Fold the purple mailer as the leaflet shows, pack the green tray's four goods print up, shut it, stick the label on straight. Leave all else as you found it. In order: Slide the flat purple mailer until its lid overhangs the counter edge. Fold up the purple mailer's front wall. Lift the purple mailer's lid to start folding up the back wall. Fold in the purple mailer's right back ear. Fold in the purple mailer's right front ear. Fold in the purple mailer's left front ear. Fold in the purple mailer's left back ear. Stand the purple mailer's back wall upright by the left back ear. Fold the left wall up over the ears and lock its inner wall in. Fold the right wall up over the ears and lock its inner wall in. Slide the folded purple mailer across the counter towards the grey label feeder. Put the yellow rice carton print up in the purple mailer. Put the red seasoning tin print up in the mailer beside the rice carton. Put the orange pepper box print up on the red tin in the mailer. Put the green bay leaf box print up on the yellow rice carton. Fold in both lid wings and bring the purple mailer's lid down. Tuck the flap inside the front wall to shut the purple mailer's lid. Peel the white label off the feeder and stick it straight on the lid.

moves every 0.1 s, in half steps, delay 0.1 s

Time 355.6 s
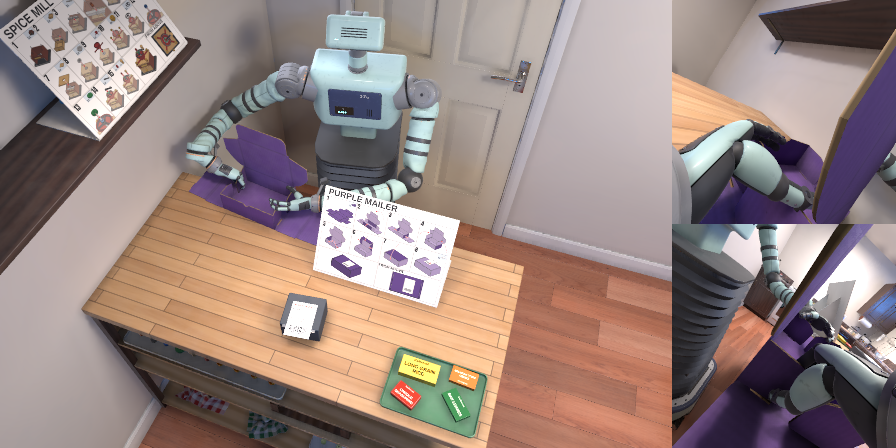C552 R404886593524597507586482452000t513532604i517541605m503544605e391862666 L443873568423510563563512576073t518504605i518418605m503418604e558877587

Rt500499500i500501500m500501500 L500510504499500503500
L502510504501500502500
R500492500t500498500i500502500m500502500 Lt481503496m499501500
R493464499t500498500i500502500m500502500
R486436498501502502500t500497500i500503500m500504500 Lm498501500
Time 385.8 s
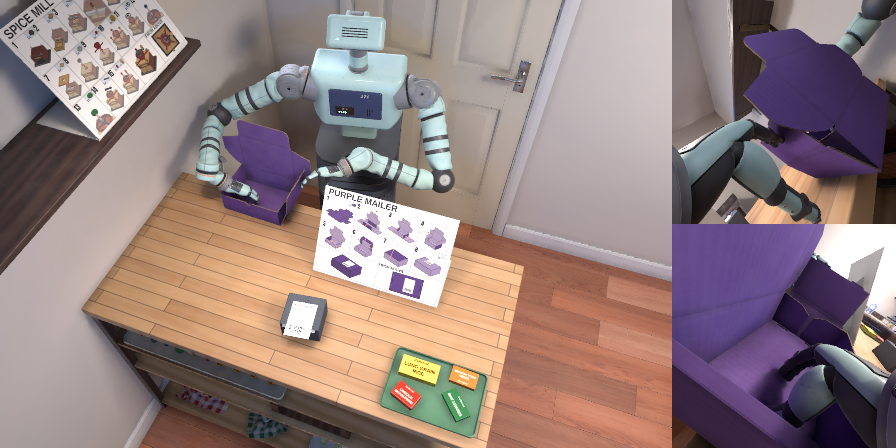C552 R412889579512596524592498461045t514511604i518569605m505568603e384849648 L470867572442577474571564529081t513510603i517414605m504410605e583865575

L452468493512540461500i501496498
L454478494509544464500
L457488490510548471500e434336475
L453498490513544476500i501495498e424392495
L448508494514538480500
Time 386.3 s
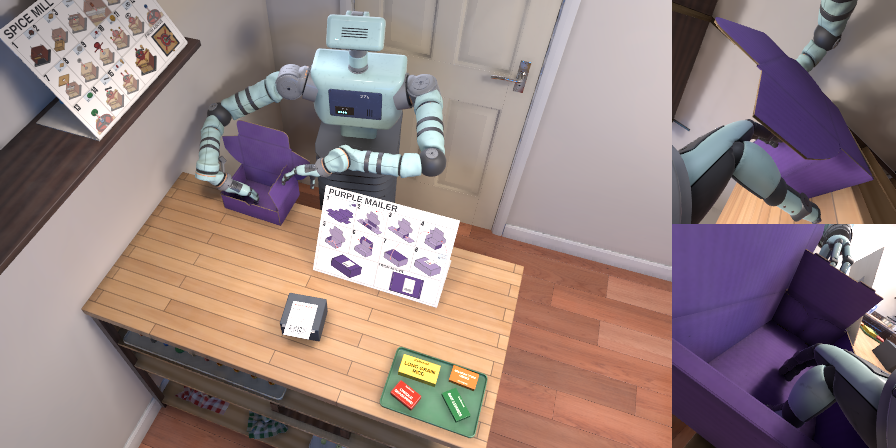C552 R412889579512596524592498461045t514511604i518569605m505568603e384849648 L459862570467594502594533498081t513510603i518413605m504410605e567819556

L451524504515534481500
L461538511515532481500
L473544509511526481500i500499500m500498501
L484548503506522481500i500501500
L495548498504516485500
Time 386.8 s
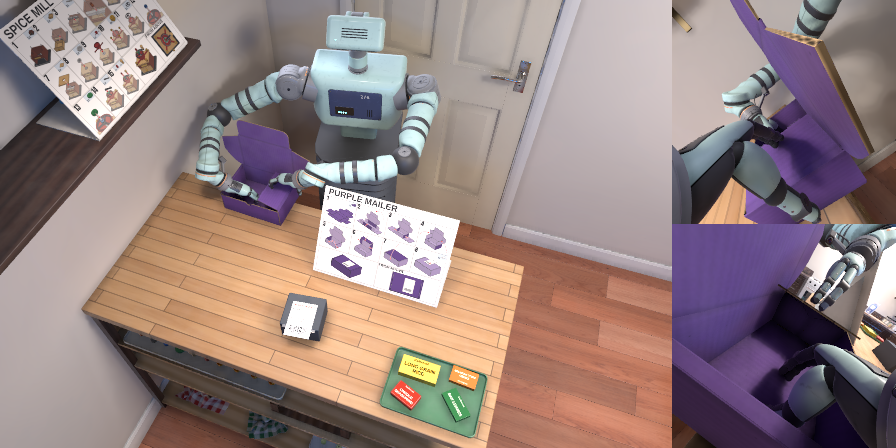C552 R412889579512596524592498461045t514511604i518569605m505568603e384849648 L448869570489597522594518471081t513510603i518410604m503410605e546825560

L503546496499512489500
L508544494496506493500
L507538492497502495500m501501500
L504524496m500502500
hold
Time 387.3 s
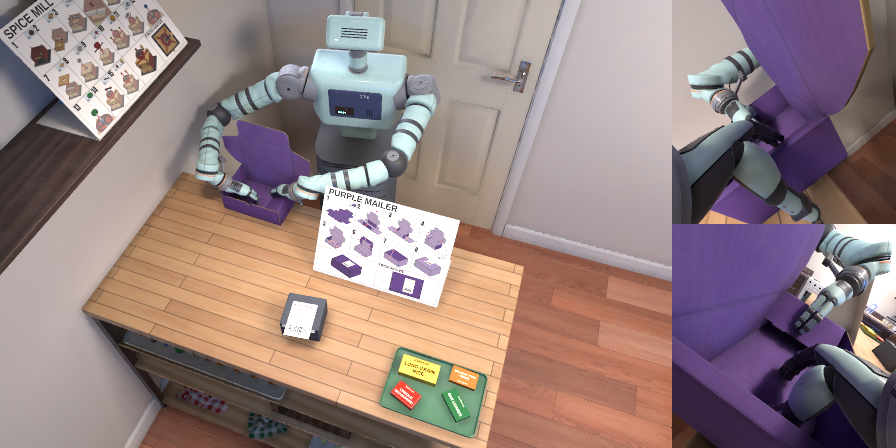C552 R412889579512596524592498461045t514511604i518569605m505569603e383849648 L449882569500597523592509462081t513510603i518411604m504408605e539832564

hold
Lm500503500
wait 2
Lm499503501
hold
Lt501495501i499504501m499499500
Lt503478501i500512502m500499500
Lt505466501i500522503
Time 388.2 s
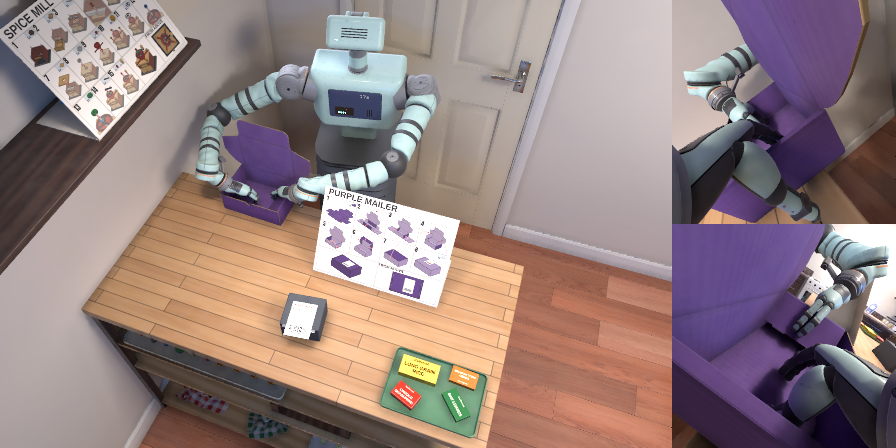C552 R412889579512596524592498461045t514511604i518569605m505569603e384849648 L449883569500597523592509462081t513508604i518412604m504409605e539832564

Lt504468501i500509501m500512501
L502498499i500516501m500522501
Li500519501
Li502519501m499517501
Lt500496499i502519499m499515501
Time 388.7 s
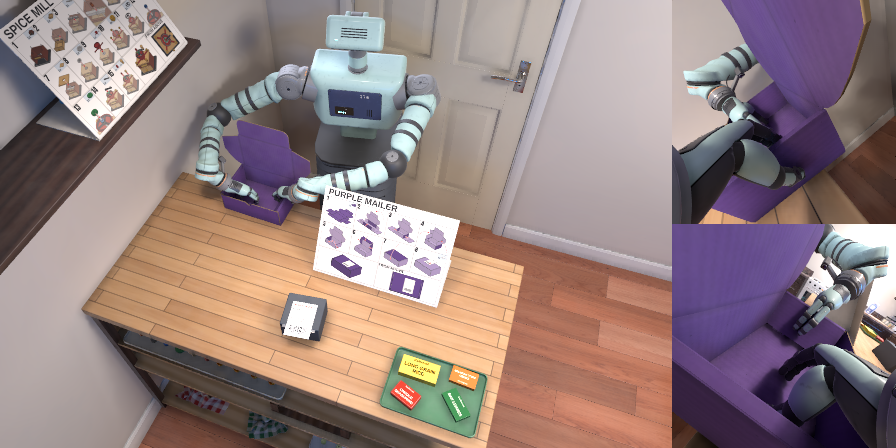C552 R412889579512596524592498461045t514512604i518569605m505569603e384849648 L449883569500597523592509462032t517474605i519431607m504428606e539832564

Lt500495498i501522496m499515500
Lt499495498i499521495m500516498
Lt498495497i497520493m501516496
Lt498493497i495520493m502517495
Lt497489496i495519493m502518493
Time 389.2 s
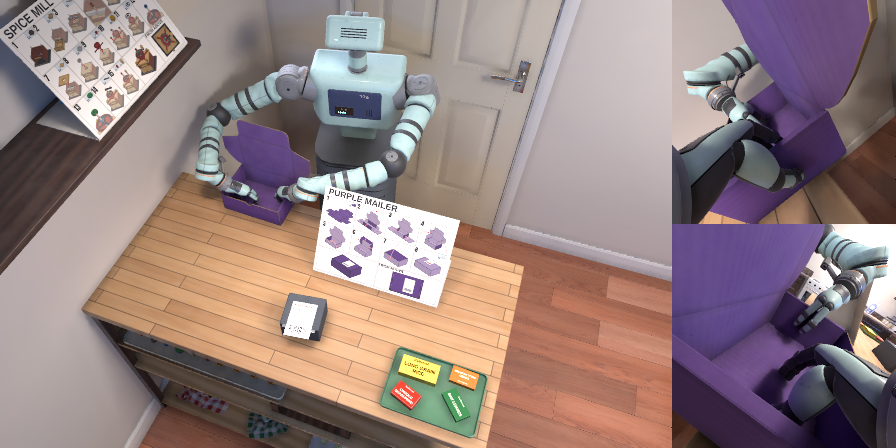C552 R411889579512596524592498461045t514512604i518569605m505569603e383849648 L449883569500597523592509462019t517475605i522445606m502443607e539832564

hold
Lt497497499i499507498m500505498
Lt500480493i499513495m500509496
Lt502466485i499522490m500514494
Lt503461478i499528485m500518491
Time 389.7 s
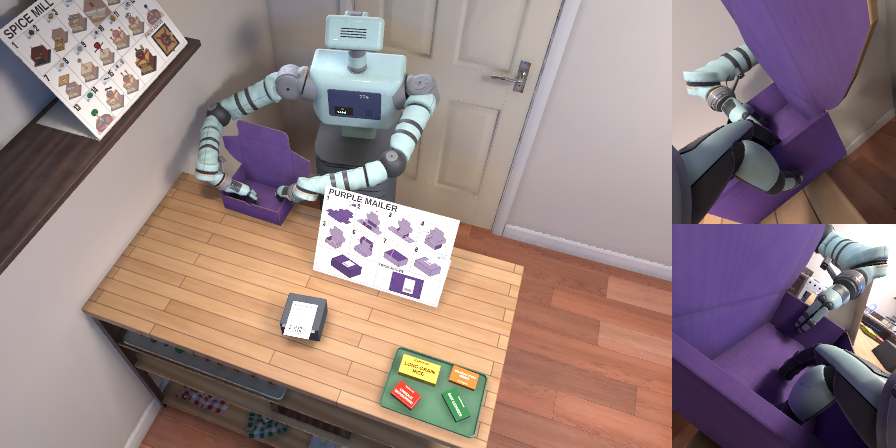C552 R411889579512596524592498461045t514512604i518569605m505570603e383849648 L449883570500597523592509462017t515476604i518446606m504445607e539832564

Lt503463479i498529485
Lm501519491
Li499524488m502513494
L497492499502500504500t504468481
L498490501504500512500e512504496
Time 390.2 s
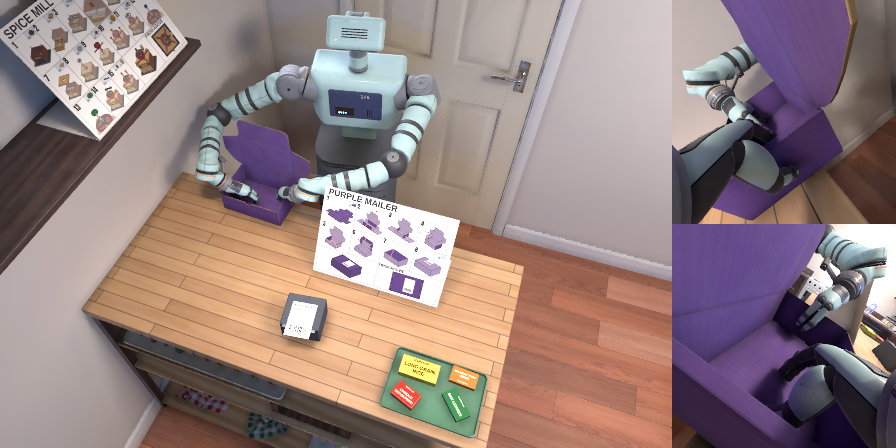C552 R412889579512596524592498461045t514511604i518569605m505568603e384849648 L450883569500597523592509462003t515470602i517454603m503454603e539832564

L500488500505500515500
L500486500507498514500
L500488500505498511500
hold
Lt504468481i499522487m501510495
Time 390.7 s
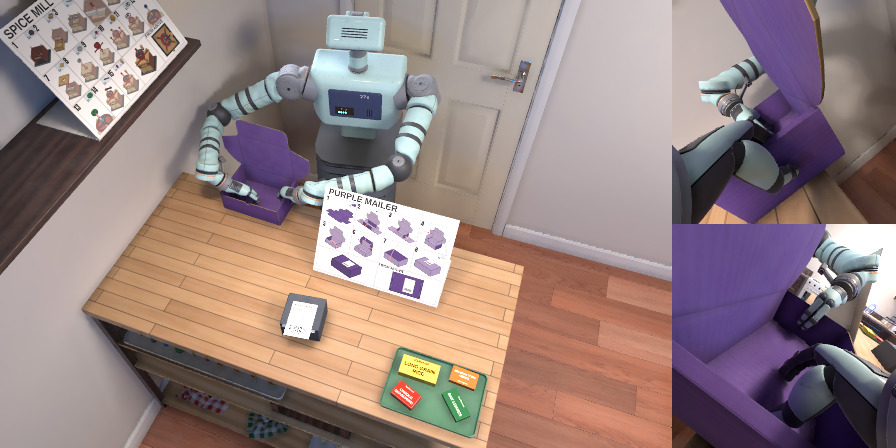C552 R412889579513596523592497461046t514510604i518569605m505568603e384849648 L450882569490596527590521463003t514469602i517454604m503453604e544836563

hold
L497492499499500498500
L496496502495500489500
L495502503492500479500
L495502503494500483500
L496496502496500493500
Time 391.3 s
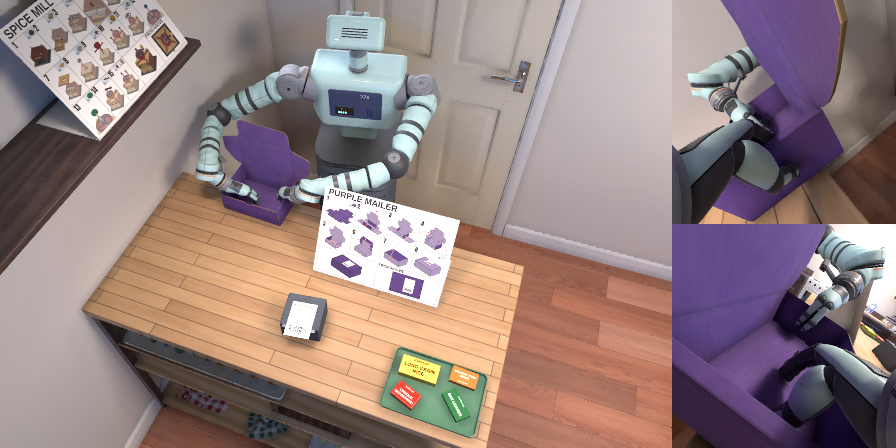C552 R412889579512596524592498461045t514511604i518569605m504568603e384849648 L449883569499597524592510462003t515470603i518454604m503454604e540833564

L498496501
hold
Lt502478490i499510497m501505498
Lt496499501i499509498m502509496
Lt497495500i498511497m501512494
Lt497491500i498513496m500515492
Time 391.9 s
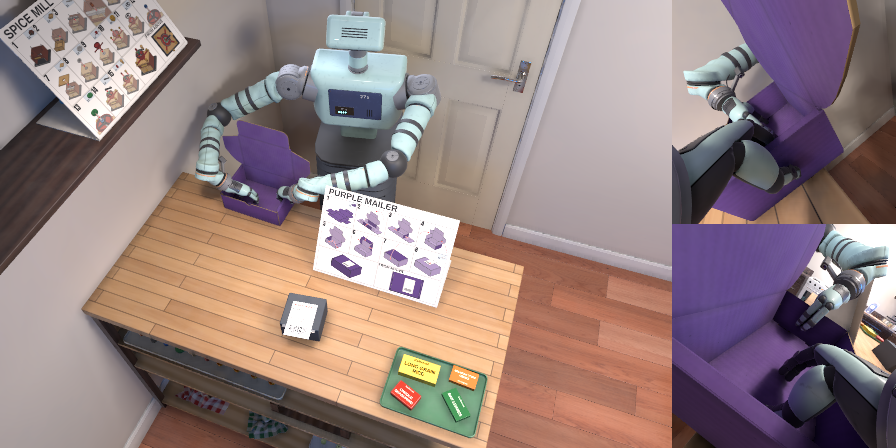C552 R412889579512596524592498461045t514511604i518569605m504568603e384849648 L449883569500597523592509462005t514472604i518455605m504455604e539831564

Li499516493m500516490
Lt497489499i500515492m501516489
Lt497487497i501510494m499515488
hold
hold
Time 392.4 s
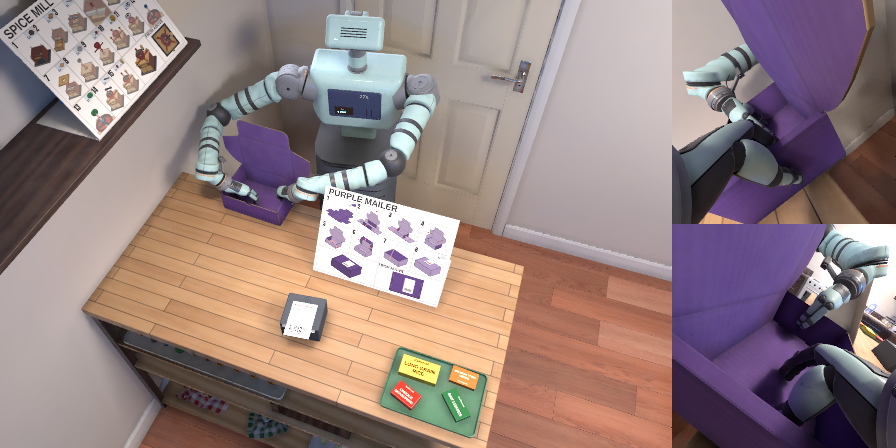C552 R411889579512596524592498461045t514512604i518569605m504569603e384849648 L448883570500597523592509462004t512476607i518459604m505459602e539831564

hold
L505504497501500502500
L505510497502500504500
L507514496500500504500
L507518496500500504500t497495497i498499500m499499501
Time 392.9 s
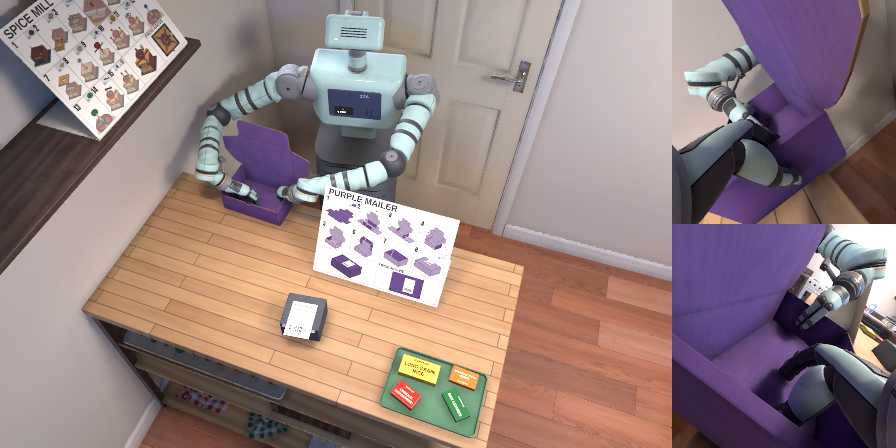C552 R411889579512596524592498461045t514512604i518569605m504569603e384849648 L448883570499597524592510462004t512476607i520459603m505459602e539832564

L507520496t498491494m498497502
L507520496t499490493i497499500m497496503
L503514496t501487491i497503498m497499501
L501512497t502486493i498507497m499503499
L500512500t502486496i500511495m502507496
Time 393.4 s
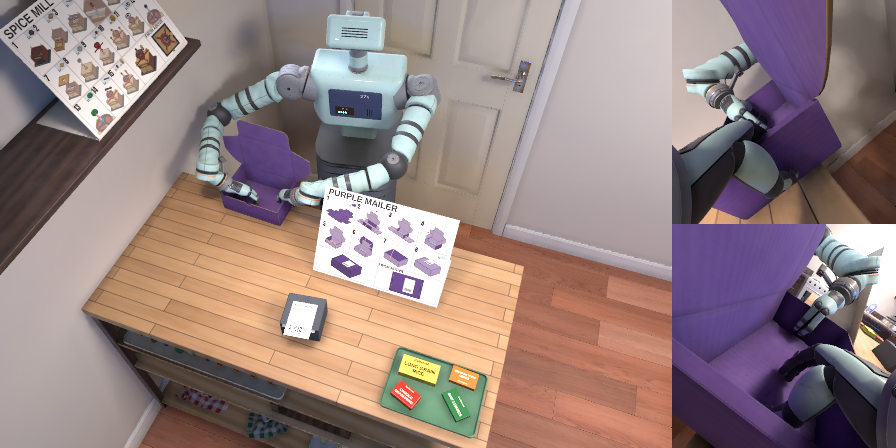C552 R412889579512596524592498461046t514510604i518569605m504567603e384849648 L449886569497597524592512462005t512471601i516454604m501454605e540835564

L500512500i501514494m503511494
L500514500
L500518500i502506498m502505497
Li502508498m502507497
Li501510497m502508496
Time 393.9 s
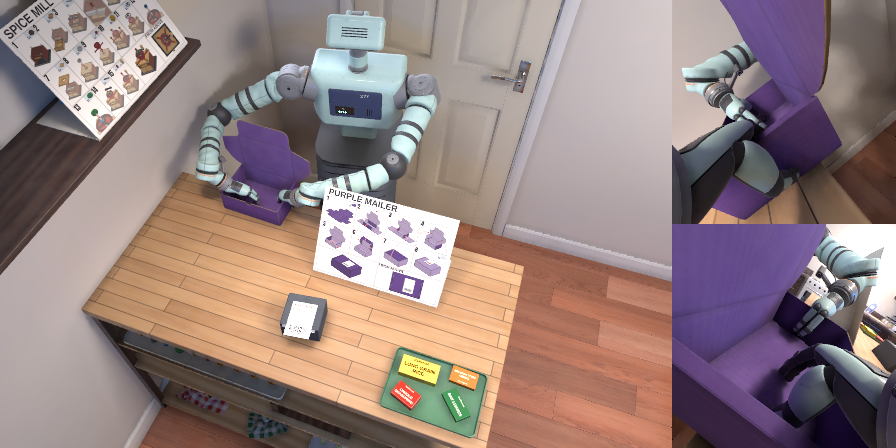C552 R412889579512596524592498461045t514511604i518569605m504568603e384849648 L449887569497597524592512462004t513472602i518455604m503455603e540836565

Li498513495m500511494
Li496515492m499513493
R498510505t499503501i500494500m499495502 Li497516491m498515492
R498482505t500516498i500485498m499491501
R500450504t502530493i499477495m500485499 L505512502
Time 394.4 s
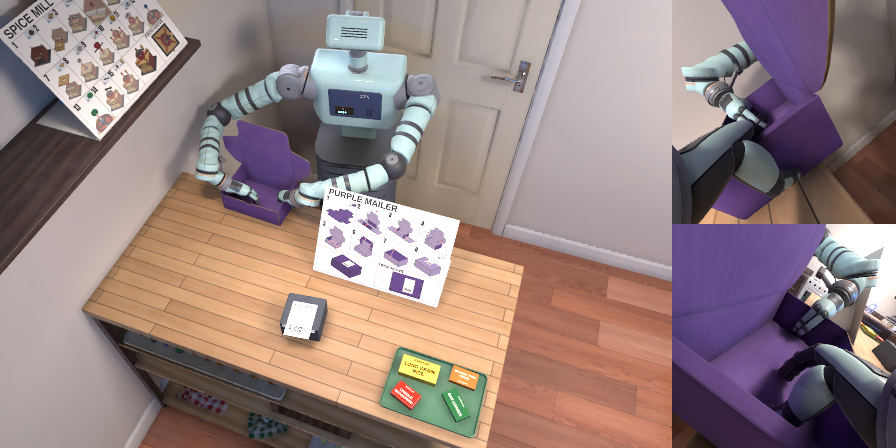C552 R411889580512596524592498461042t513512604i518566605m504567604e384849648 L449887569497597524592512462003t514474603i518457604m505457603e539836565

R503424501t504539485i499473491m500483496 L506510499
R501420502500500500500t499492502i500507502m500503501 L506510499
R498438505498500501500 L506508499
R498472505
hold
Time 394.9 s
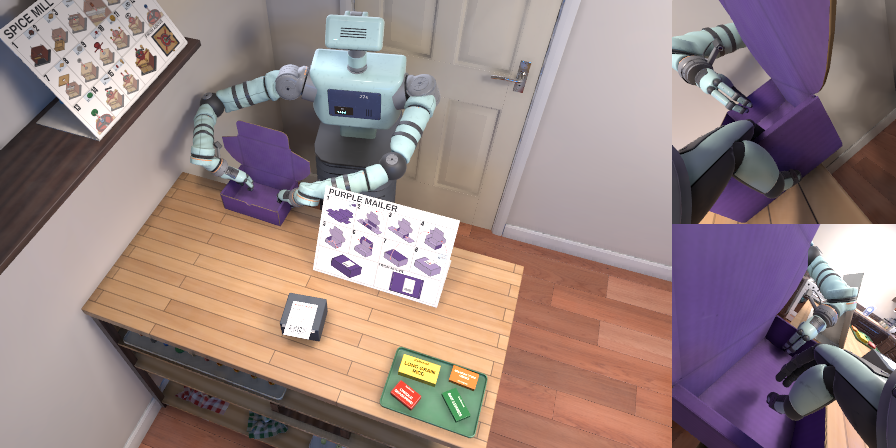C552 R411873580511597524592499461018t514527603i517557605m503559604e380838649 L449887569497597524592512462004t513475603i516458603m504458603e540836565

hold
L503498501
R503496501
R503496501 L503500501
hold
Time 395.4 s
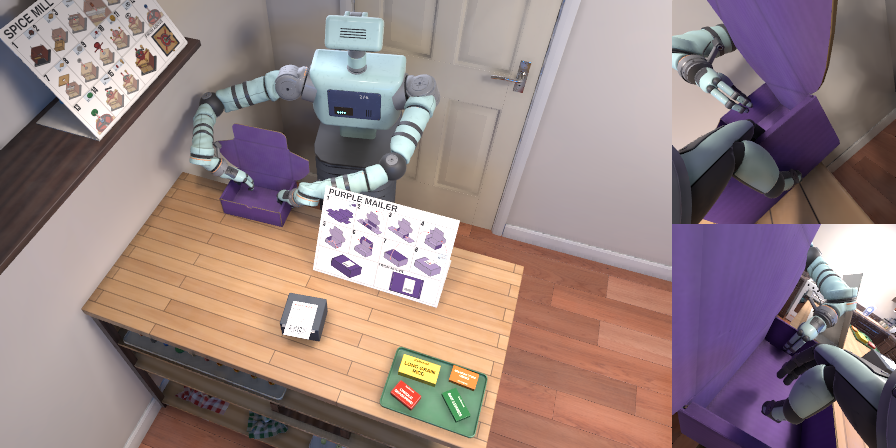C552 R411872580512596524592499461033t513516605i517562606m503563605e380837649 L448887569497597524592512462004t513475603i516459603m504460602e540835565

hold
R487478509482494504500t500499500i500501500m500501500
R470462515468488507500
R456476524471492505500
R450498529479498502500
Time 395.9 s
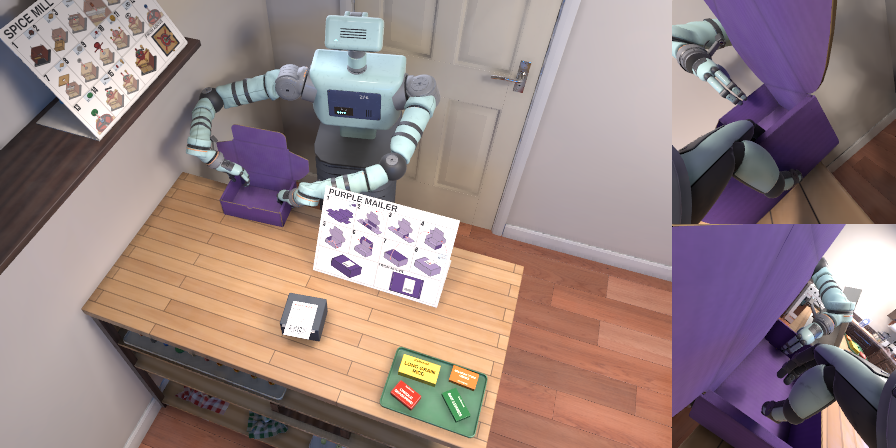C552 R406868582508599509594496466035t513516605i517563606m503563605e379836654 L448887569497597524592512462004t514475603i516459603m504460602e540835565

R462524523487500500500
R480544514
R494552505
R501554502
R503556501e516546497
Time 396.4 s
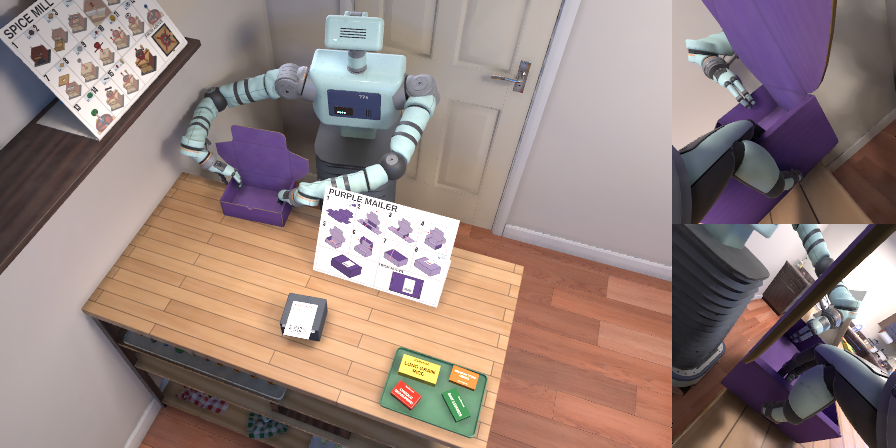C552 R398878586508600501594493467035t513516605i517563606m503563605e381842662 L449887569498597524592512462003t514475603i516459603m504460602e540835565

R503552501
R503530501
hold
R503498501498500501500
hold
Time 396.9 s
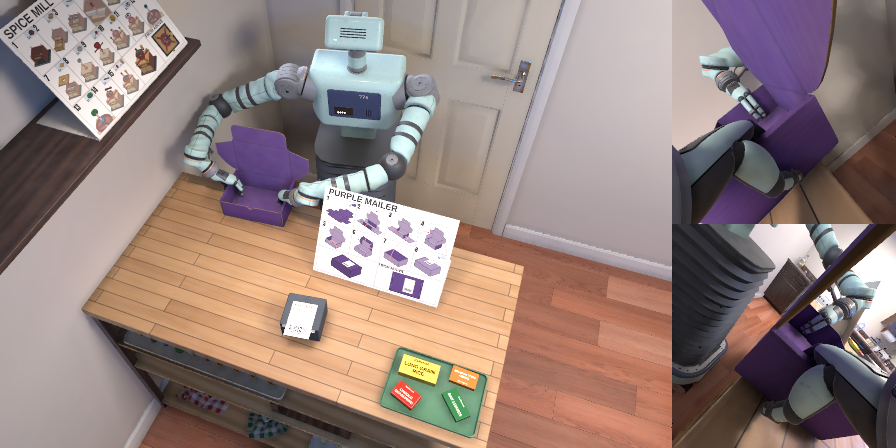C552 R398887586508600501594493467035t513516605i517563606m503563605e384849662 L449887569498597524592512462003t514475603i516459603m504460602e540835565

hold
hold
hold
R501496502
hold
R501498502
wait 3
R498496492500492500500t500506500i500494500m500495500 Lt500491498i501500500m500499500
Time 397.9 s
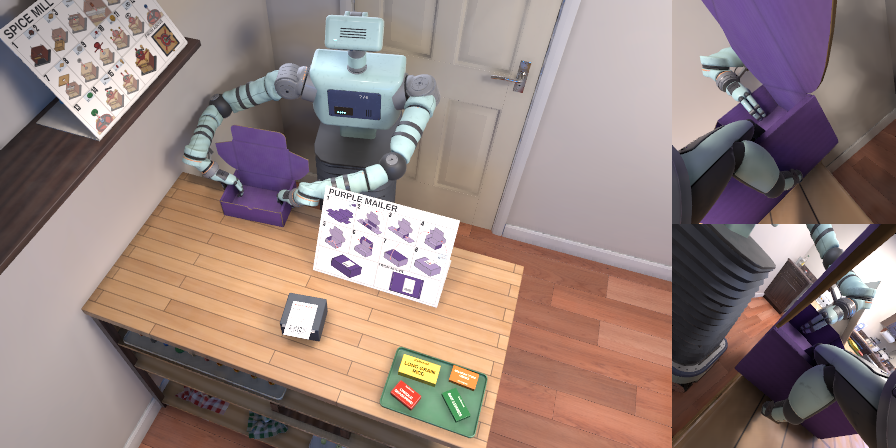C552 R398887586508600501594493467035t513516605i517563606m503563605e384850662 L449887569498597524592512462003t514475603i516459603m504460602e540835565

R497496484500486500500 Lt500501500i500501500m500501500
R496496488500490500500t500506500i500493500m500495500 Li500499500m500499500
Rt500505500i500493500m500495500 Lt500502500i500500499m500500499
Rt500505500i500493500m500495500 Lt500502500i500499499m500498499
R504496503t500504500i500493500m500495500 L504492503498498501500t500503500i499498500m500497500
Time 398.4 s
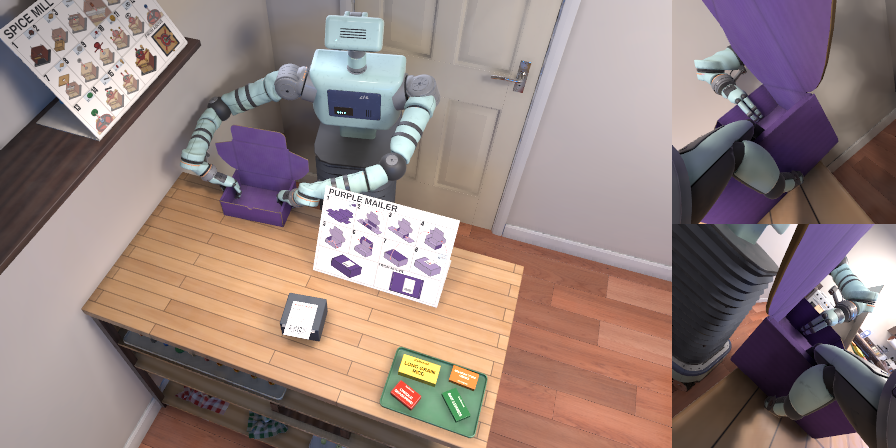C552 R397887583508600501596493473020t513523605i517554606m503557605e383849657 L448887569497597524592512462008t514478603i516456603m504458602e540835565

Rt500505500i500493500m500495500 L509468505487490502500t499509500i499487501m500485502
Rt500505500i500496500m500495500 L512444505475482503500t499510501i500483502m500481503
Rt500505500i500499499m500495500 L513426505475480503500t499507501i502484501m500484502
Rt500502500m500495500 L513416505479480503500t500501501i502491501m500491501
Rt500500499m500495500 L518412500487478504500t500498500e524396490
